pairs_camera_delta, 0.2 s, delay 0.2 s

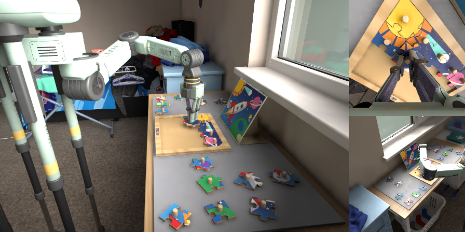R 75 4 971, 3 91 40, 74 25 -62, 9. Base. Camera 452, -3 -91 -41

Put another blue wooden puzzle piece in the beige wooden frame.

position x=+0 y=+8 z=+5 rotation rx=+0.3 ry=+1.0 rz=+0.6 grip=-2 | base forward=+0 left=+0 turn_left=+0.0
